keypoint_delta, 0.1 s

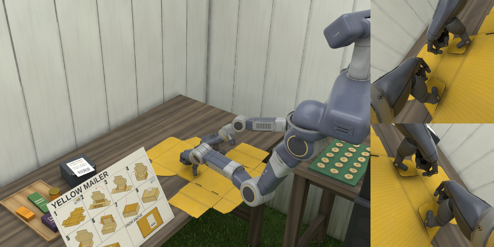R 100 1093 1586, -16 98 6, -98 -17 7, 28, tips 16 17 107, 16 77 108, 6 44 75, -10 40 66, -22 39 59. L 33 1092 1500, -11 98 18, 29 21 -93, 28, tips 16 -17 107, 16 -77 108, 6 -44 74, -10 -40 66, -21 -39 60. Base. Camera 1904, 0 50 87, 100 0 0

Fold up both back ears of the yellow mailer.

R504498499500502500491498500t501499500i500500500m500500500r500500500l500500500 L500496499500501497498498505t500500499i499500501m500500499r500500500l500500500 B500500500
